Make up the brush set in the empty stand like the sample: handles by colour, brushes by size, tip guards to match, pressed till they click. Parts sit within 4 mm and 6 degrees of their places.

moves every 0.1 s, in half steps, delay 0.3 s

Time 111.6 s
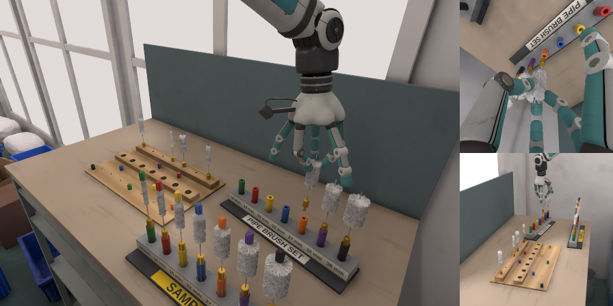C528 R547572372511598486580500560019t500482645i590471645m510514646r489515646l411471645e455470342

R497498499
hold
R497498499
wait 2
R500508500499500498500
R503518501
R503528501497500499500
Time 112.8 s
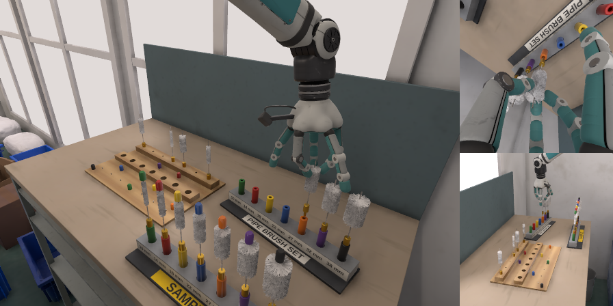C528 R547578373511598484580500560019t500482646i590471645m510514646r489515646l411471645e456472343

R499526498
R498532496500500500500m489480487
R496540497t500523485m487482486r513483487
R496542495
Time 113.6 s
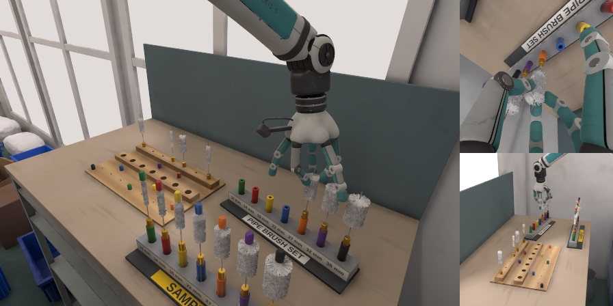C528 R547583374513598485580498561019t500483644i590471645m508515645r488515645l411471645e458475344

R497486495
R497482495
R496482497
R496490497
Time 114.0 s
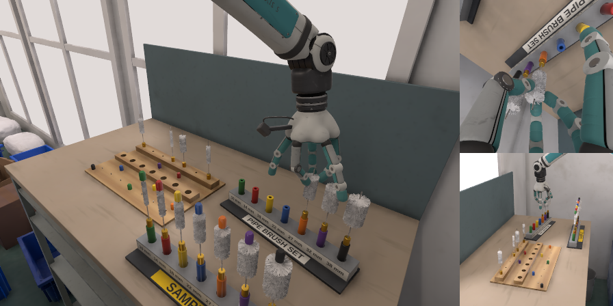C528 R547582373512598484580500560020t500483645i590471645m509515646r489515646l411471645e457475344

hold
hold
R499502498
R499508498
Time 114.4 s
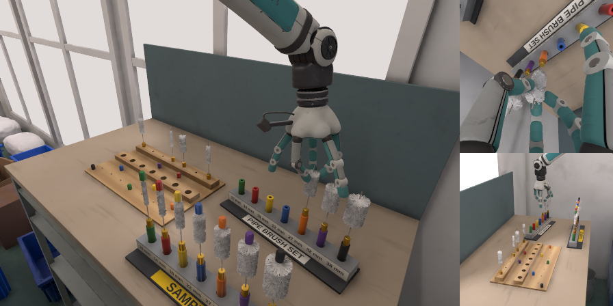C528 R547580373512598485580500560020t500483645i590471645m509515646r489515646l411471645e457473343

R499512498
R497510499t500517490m490485491r510486492
R497506499t500506497m496495497r503495497
R496504497t500499500m500500499r500500499
R498502496m500501500r500501500
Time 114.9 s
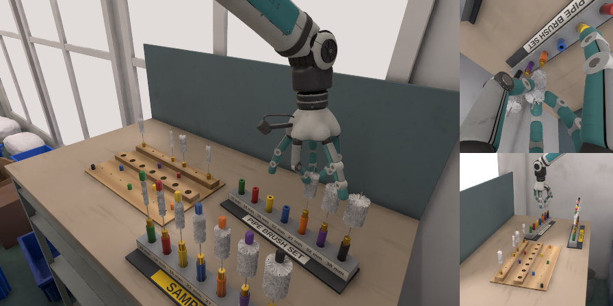C528 R547581373512598485580500560020t500483645i590471645m509515646r489515646l411471645e457474343

Rm501501500r500501500
Rt500500499r500501500
Rt500497500m502502500r499502500
Rt500493500i508497496m505506500r497505500l492497496
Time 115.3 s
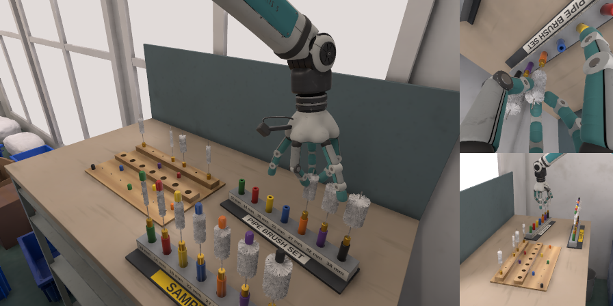C528 R547582373512598485580500560023t500481645i590471645m510516646r488516646l411471645e457474344

Rt500492501i513496492m506506500r497505500l487496492
Rt500496501i516495489m504504500r498503500l485495491
R497494499i515495489l487496491
R497484499r499500501l489496491
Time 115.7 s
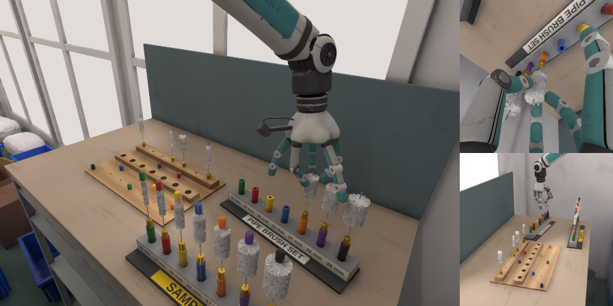C528 R547582373512598485580500560029t500478645i591471645m512518646r487519646l409470645e457474344

R495474503i507497494m500499501r500500501l493498493
R474470521t500501500i503499497m500499500r500499500
R450472543t500509496i499500501m495493496r505493496l497499497
R433478560t500502501i501500499m499498500r501498500l495498495
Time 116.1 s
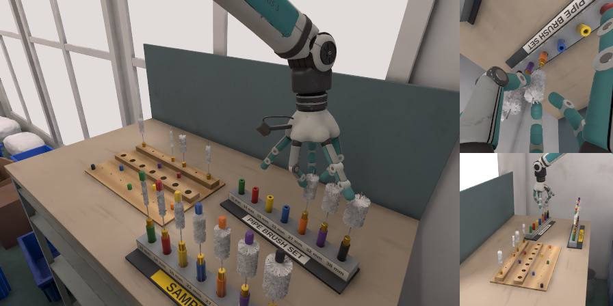C528 R547581373512598485580500560038t500473646i609465632m515522646r485522646l393465635e457474343

R426488568500498500500t500506497i499501501m496494497r504494497l496499497
R423496571t500496502i501500499m502502502r499502502l495498495
R423500571t500497501i503499497m501502501l496499496
R422502570
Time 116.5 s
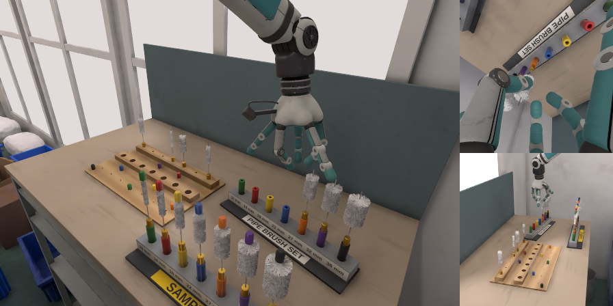C528 R538576382512598485580500560028t500479644i612464630m513518645r487518645l392465634e451468346

R422504570t500499501m501501501
R422504570500498500500i503499497
R424504569
R424504569
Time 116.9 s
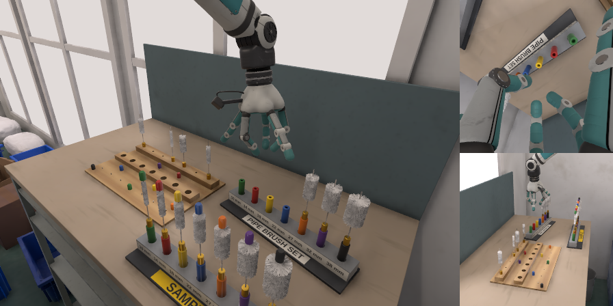C528 R521576398512598484579500561032t500476646i611464631m514519646r486519646l388464630e443464353

R424506569
R424506569
R424506569
R424508569500498500500
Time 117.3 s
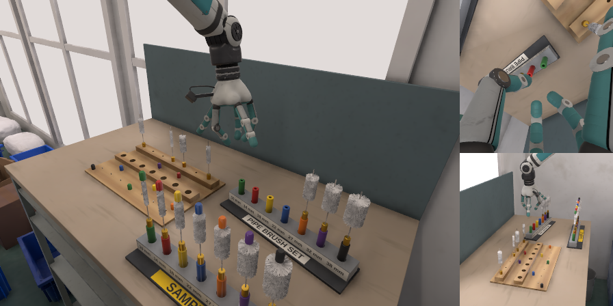C528 R504577414513598484579500562033t500476647i611464631m515520647r486519647l388463629e436463360

R424510569
R424512569
R426512568
R430516564
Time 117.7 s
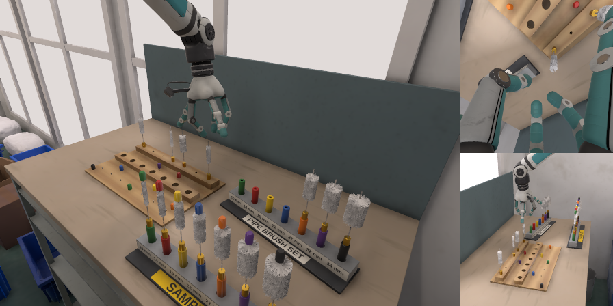C528 R488579430513598484578500562033t500476647i611464631m515520647r486519647l388463629e429465368

R438518556
R458518537
R475514518
R489508505
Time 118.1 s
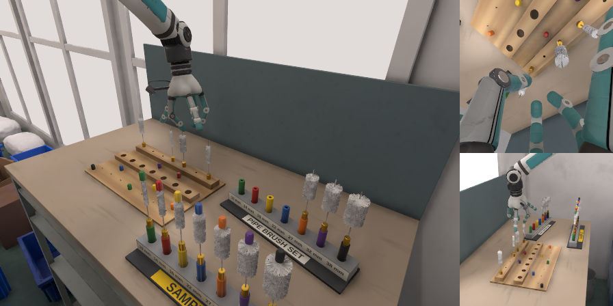C528 R472582445513598484578500562033t500476647i611464631m515520647r486519647l388463629e422470377

hold
hold
hold
hold
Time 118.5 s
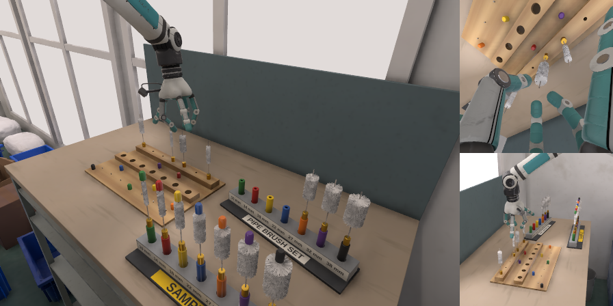C528 R465586451513598484578500562033t500476647i611464631m515520647r486520647l388463629e420474380

hold
R502496495
hold
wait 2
R500508500500498500500
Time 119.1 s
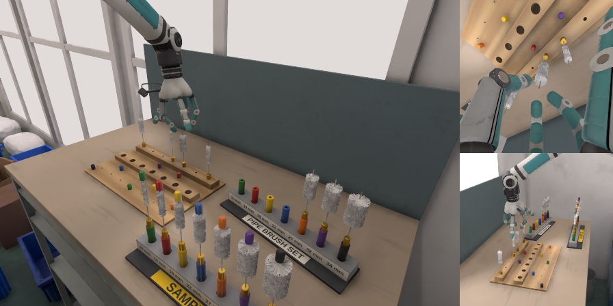C528 R466586451513598484578500562033t500476647i611464631m515520647r486520647l388463629e420474380

R499518503
R499528503
R499532498t500502500i501499498m499499500r501498500
R498532496t500505500m497496500r503496500
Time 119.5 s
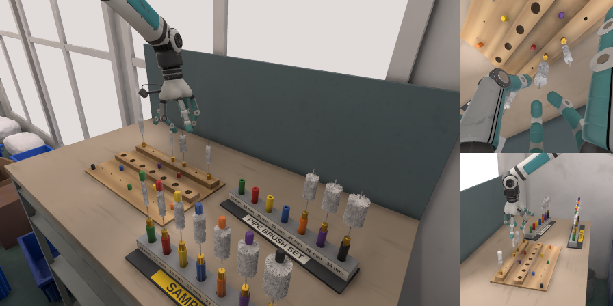C528 R466587451513598484578500563033t500476647i611464631m515520647r486520647l388463629e420474380

R498522496t500505500r503496500
R498510496t500505500i503499497m497496500r503496500
Rt500505500m497496500r503495500
Rt500505500m497496500r503495500
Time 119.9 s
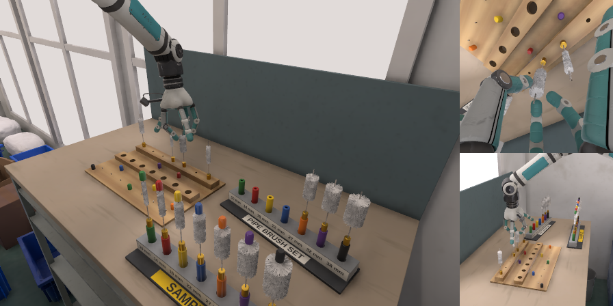C528 R466594452513598484578500563028t500479647i609464632m513518647r487517647l388463629e421478383

Rt500505500m497496500r503495500
R501496497t500502499m499499499r502498499
R501486497t500511493i502500498m494492494r507491493l502501502
R501470497t500520487i499501501m489485489r511484488l505502505
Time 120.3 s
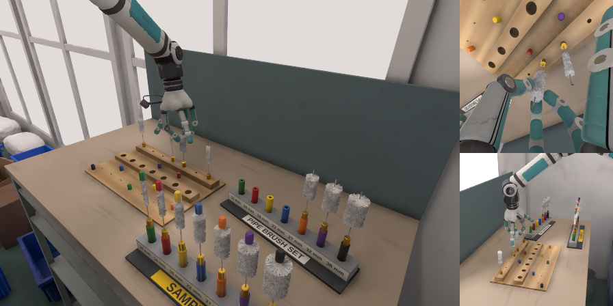C528 R465595452513598484578500563019t500483647i609464632m511514647r490514648l388463629e421479383

R500442496t500525482i496502504m486482485r514480484l506502505
R501418493t500524483i495502504m487482486r513481485l506502505
R509402487i495502504l506502505
R517396479501498502500t500523484i496501503l506502505
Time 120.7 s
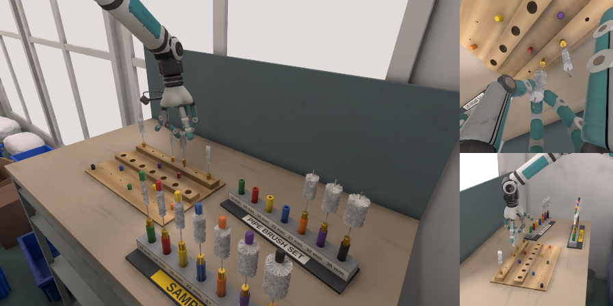C528 R466591452513598484578500563015t500485646i607465634m510513646r491513647l390465632e421478382

R529400469i495501503l506502504
R542410458i497501502l506502504
R554428446i497501502l506502504
R563444437500498500500i496501502l507502504
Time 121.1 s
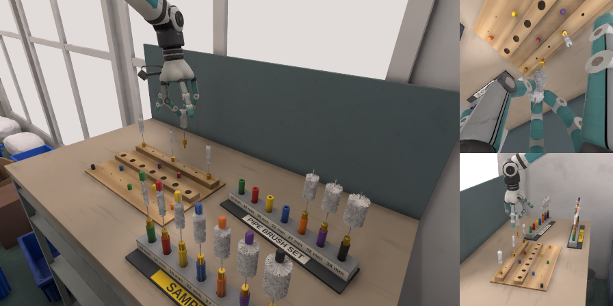C528 R468570449513598485577500564015t500485646i602467638m509513646r491513647l397467638e419467376

R572464431
R576478427
R577494424500500500500i496501502r512480485l503501501
R577502424
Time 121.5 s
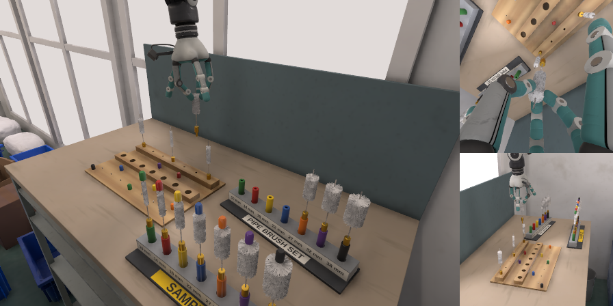C528 R481556437513598485576500565015t500485646i597468642m509513646r491513647l405469643e422459366

R575514425500498500500i496502502l503501501
R576518427
R575522425i497501501
R575524425500500500500
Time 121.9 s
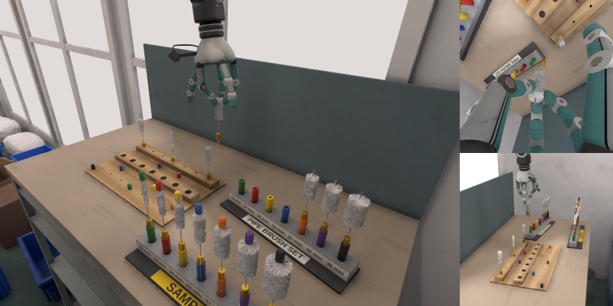C528 R498555421512598486576500565015t500485646i593470643m509513646r491513647l409471644e428456359

R573524426
R574524428502498499500
R574526428
R574528428
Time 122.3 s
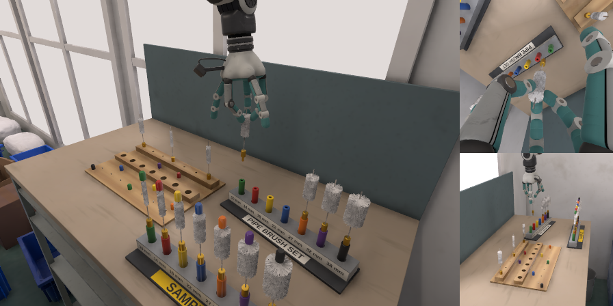C528 R515561406512598486576500565015t500485646i590471645m509513646r491513647l410471645e436457354

R568530433500500500500
R559530442
R540528459
R522522476
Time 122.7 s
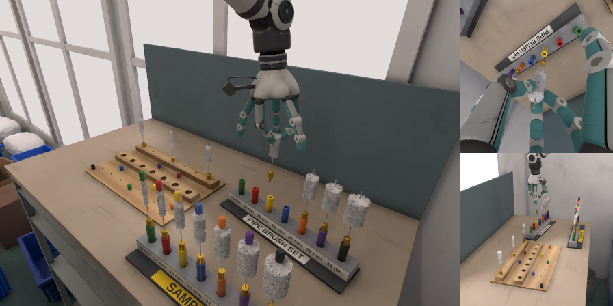C528 R531567390512598487575500566015t500485646i589471645m509513646r491513647l410471645e445462349

R508510489
hold
hold
hold
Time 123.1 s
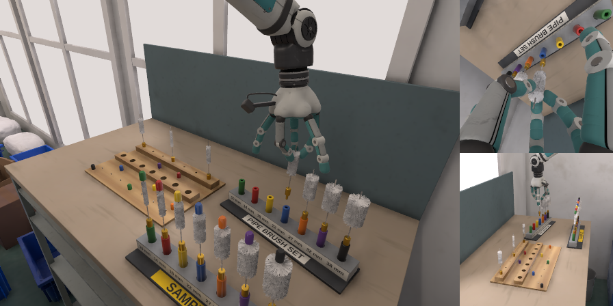C528 R539573383511598487575500566015t500485646i589471645m509513646r491513647l410471645e451467346

hold
hold
R497498499
hold
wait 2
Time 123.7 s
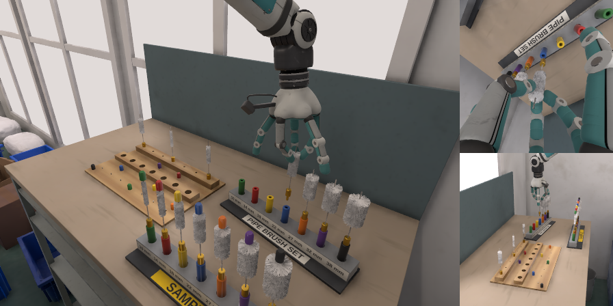C528 R539573383512598487575500566015t500485646i589471645m509513646r491513647l410471645e451467346

R497506495
R497516493499500498500
R497524495
R498528496
R496526497t500523485m488482487r511479485
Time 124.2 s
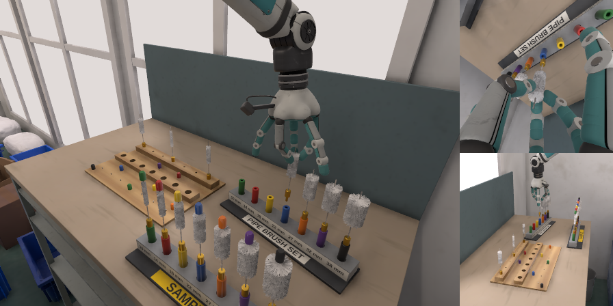C528 R539575383512598487575500566015t500485646i589471645m509513646r491513647l410471645e451467346

R499524498
R499522498
R498522496
R496530497
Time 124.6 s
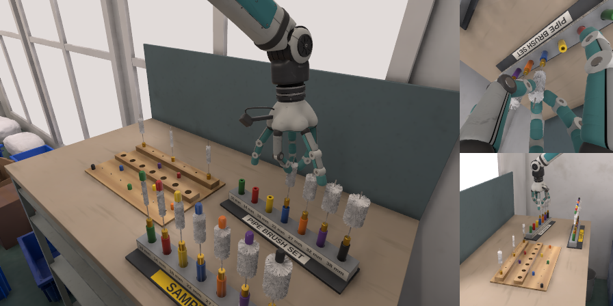C528 R539581382513598486575500566015t500485646i589471645m509513646r491512647l410471645e452469347

R496538497500500500500t500523484m488482487r514482486
R496540495
R495536494
R495524494
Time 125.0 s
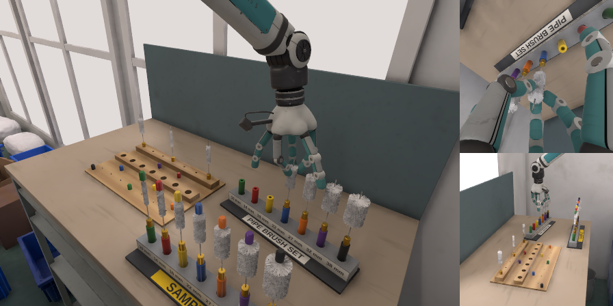C528 R539582383514598487575498566014t500485646i589471645m508513646r490512646l410471645e453471347

R497510493
R497498495
R497486495
R497482495
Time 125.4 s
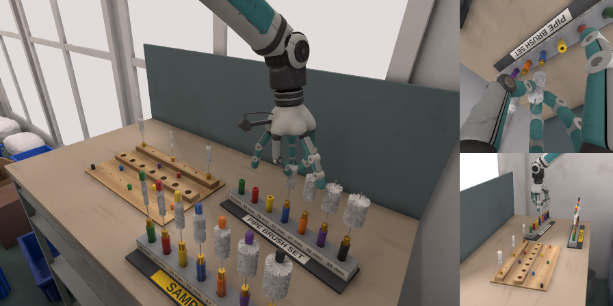C528 R539582383514598487575498566015t500486645i589471645m508513646r491513646l410471645e453471348

R497482495
R496488495
hold
R499498498
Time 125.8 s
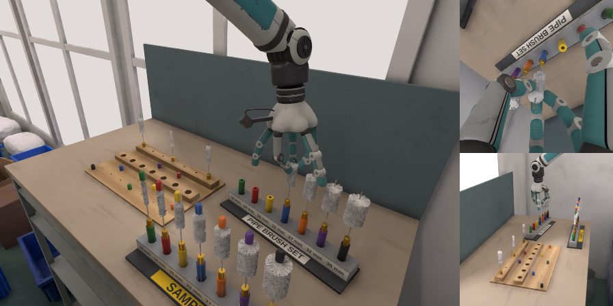C528 R539580383513598486575499566015t500485645i589471645m509513646r491513646l410471645e452470347

hold
Rm487483486r513481486
R499504498
R499510498
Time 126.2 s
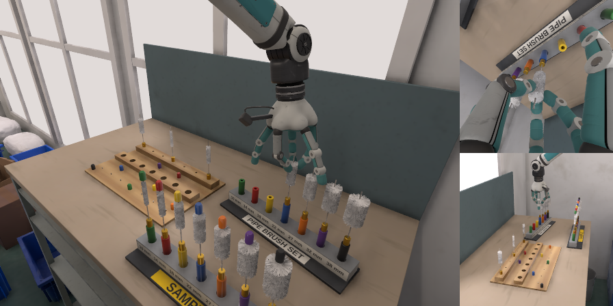C528 R539579382513598487575499566015t500485645i589471645m509513646r491513646l410471645e452469347

R498512496
R498510496t500518489m490486490r510485490
R499506498t500506497m496495497r504495497
R499502498t500499500m501500500r500501500
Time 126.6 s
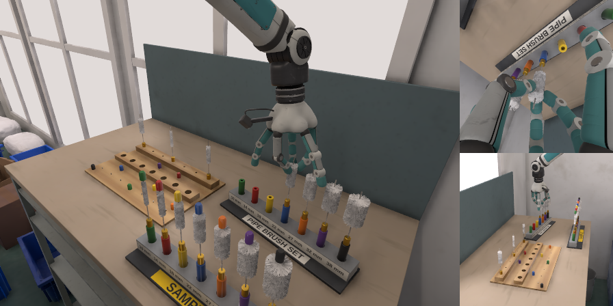C528 R539581382513598486575499566015t500485645i589471645m509513646r491513646l410471645e452470347

Rm500501500
Rm500501500r500501500
R499500498t500500499m501501500r500501500
Rt500497500m502502500r498502500
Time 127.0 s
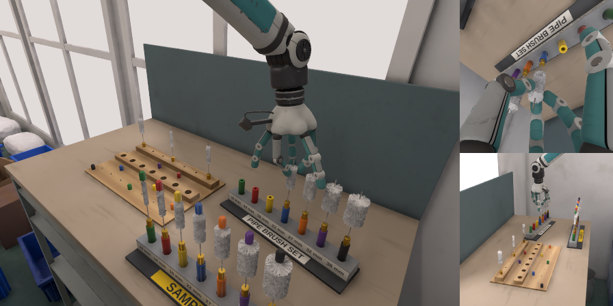C528 R539582382513598486575499566018t500483646i589471645m509514646r490514647l410471645e453470347

Rt500493500i508498496m505505500r495506499l492497496
Rt500492500i513496492l487496493
Rt500496501i513496492r497504500l487496492
R496496497i512496492l487496491
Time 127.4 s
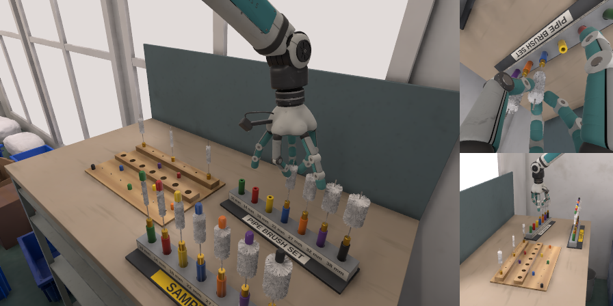C528 R539582382513598486575499566022t500481646i590471645m511516646r489515647l410471645e453470347

R496484497i509497494l489496491
R495468503t500501500i510497492m499499500r501499500l491497492
R476454520t500503499i506498495m499498499r502498499l495498496
R452450540501500502500t500511495i500500499m495492496r506492496l501500501
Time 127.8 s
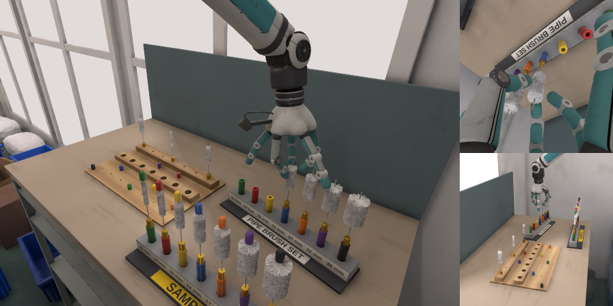C528 R538582382513598486575499566033t500476647i605466636m514520646r485520646l394466635e453470347

R432460558t500501500i502499498m501500500r500499500l499500499
R420476569t500506497i499500501m496495498r503495498l502501502
R414488571501500502500t500495502i503499498m502503502r498503502l498499498
R414494571t500496502m501502502
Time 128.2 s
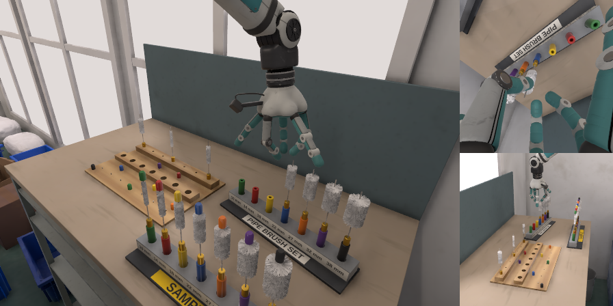C528 R532573389513598487575499566022t500482644i610464631m512516644r488516645l389464631e448465348

R417498572r498503502
R417500572501500502500
R417502572
R416504570504500503500
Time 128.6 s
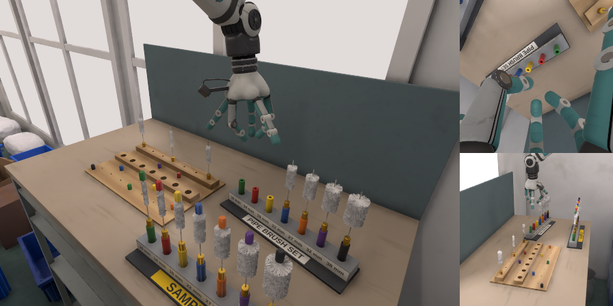C528 R513571405512598487575499566027t500479646i613463629m513517646r487518646l388463629e439460353

R416506570
R416506570
R417508572501500502500
R417508572
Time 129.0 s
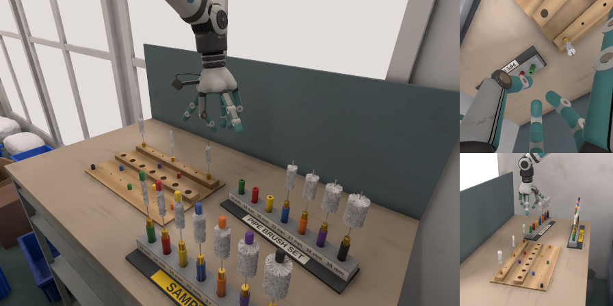C528 R495572422511599488575499566029t500478647i613463629m513518647r487518647l387463629e431459360

R416510570
R416510570504500503500
R416510570
R418508570
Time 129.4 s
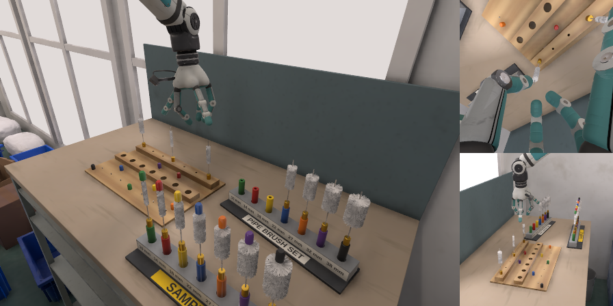C528 R477574438511599488575500566029t500478647i613463629m513518647r487518647l387463629e424462368

R416510570
R417512572
R419512571503500501500
R418512570504500503500
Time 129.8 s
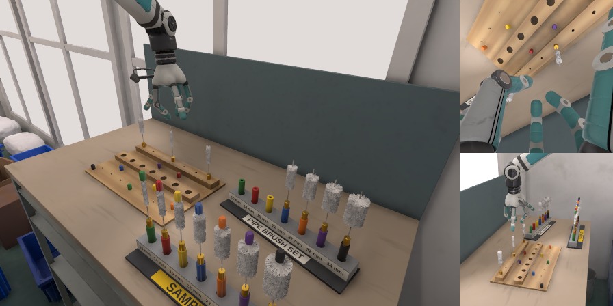C528 R458576455510599489575500566029t500478647i613463629m513518647r487518647l387463629e417467376

R418514570
R418516570
R420518566
R431520559501500502500
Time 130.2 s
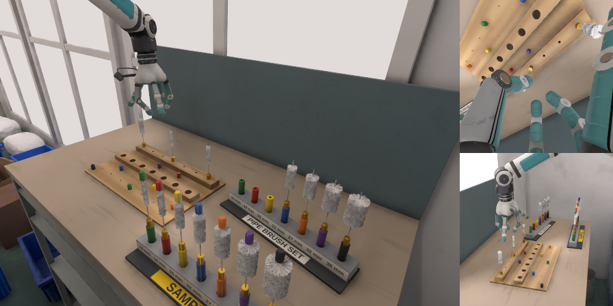C528 R440580471509599490575500566029t500478647i613463629m513518647r487518647l387463629e410476385

R451520541
R473516522503500501500
R487506506
hold
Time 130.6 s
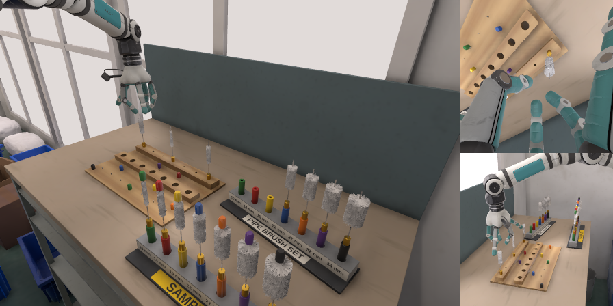C528 R424584485508599490575501566029t500478647i613463629m513518647r487518647l387463629e403492394

hold
hold
hold
R500498496
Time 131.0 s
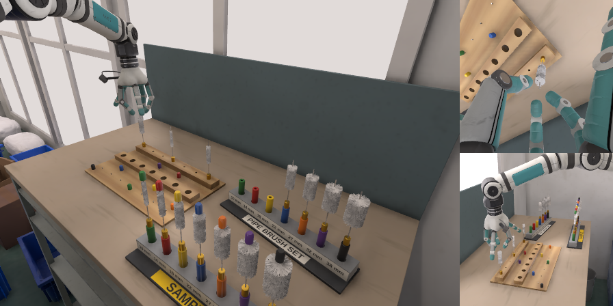C528 R422586488508599491575500566029t500478647i613463629m513518647r487518647l387463629e401496396

R502498495
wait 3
R499506498
R498516501
R498528501
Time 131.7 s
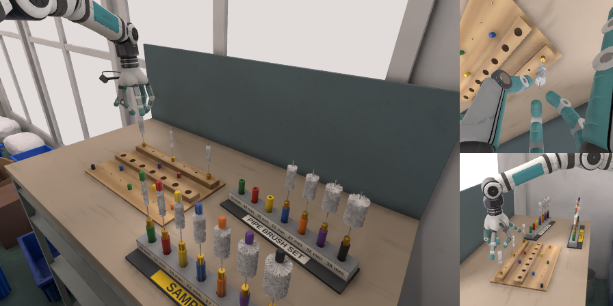C528 R422586487508599491575500566029t500478647i613463629m513518647r487518647l387463629e401496396

R500532500t500502500m499498500r501498500
R500530496t500505500m497496500r503496500
R500520496t500505500m497496500r503496500
Rt500505500m497496500r503496500
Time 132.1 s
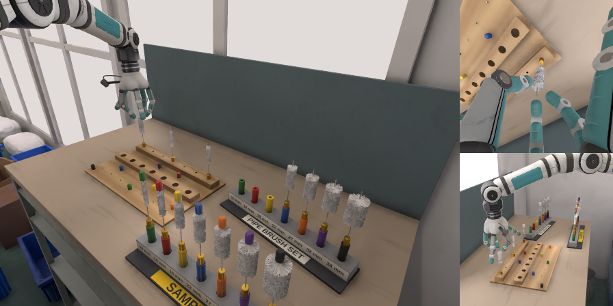C528 R422591488508599490575500566029t500478647i613463629m513518647r487518647l387463629e401500396

R498500496t500505500m497496500r503496500
Rt500505500m497496500r503496500
Rt500505500r504495500
Rt500502499r501499499
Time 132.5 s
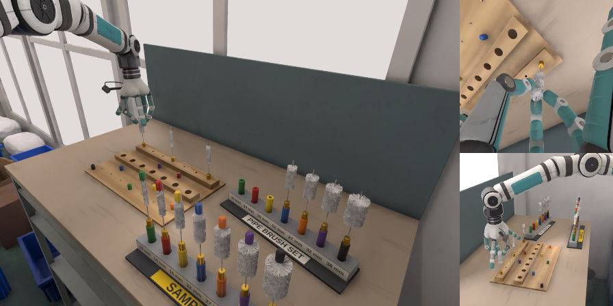C528 R422595488508599490575500566018t500484647i613463629m510514647r490514647l387463629e402503397

Rt500510494i498501502m494491494r506492494l502501502
R500492496t500519487i495501504m489484488r511485488l506502505
R500476496t500525482i493502506m486480484r514481485
R500450496i494502505l506502505
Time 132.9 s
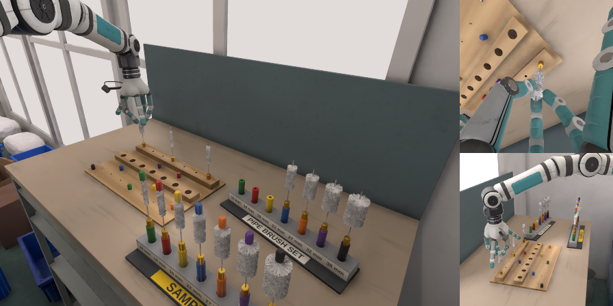C528 R422595488508599491575500566014t500485648i613463629m509513648r491512648l387463629e402503397

R503422492i494502505l506502505
R511402486i494502505r512482486l506502505
R522396476i494502504l506502504
R534400464i494502504l506502504
